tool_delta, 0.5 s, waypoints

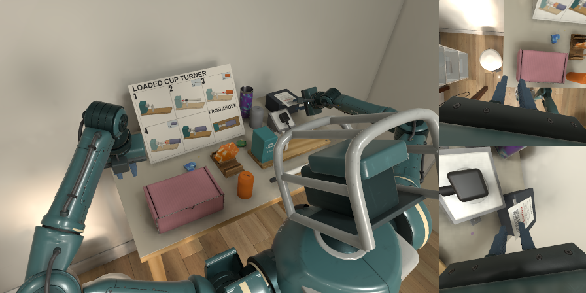R 349 671 1105, -36 57 74, -27 -82 51, 26. L -228 502 503, -8 95 29, 96 -1 29, 24. Base. Camera 756, 0 64 77, 100 0 0

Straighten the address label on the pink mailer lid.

R500507512500500500500 L500500500 B500500500
